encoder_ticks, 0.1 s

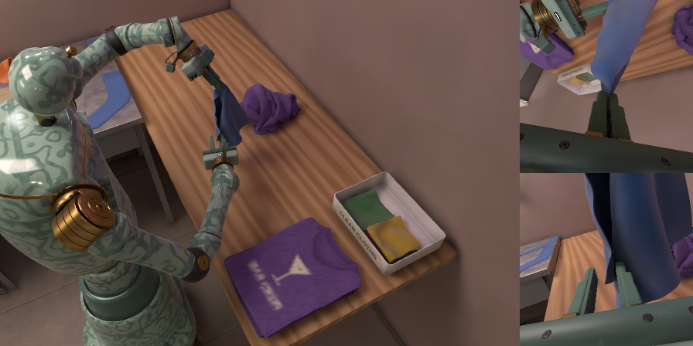R joints 40 17 -57 88 113 -27 -64, 490 107 973, 28 96 -7, 96 -28 1, 26. L joints 92 43 -64 110 108 -92 -132, 526 115 1181, 44 -44 -78, 71 71 0, 2. Torso joints 357. Base. Camera 191 -871 1984, 27 58 -77, 89 -45 -3
2502,2241,1402,3045,3339,1742,1325,26,3090,2542,1322,3298,3282,1004,544,2,357,0,0,2048

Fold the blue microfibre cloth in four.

2507,2234,1396,3040,3330,1749,1331,26,3090,2542,1322,3298,3282,1004,544,0,357,0,0,2048
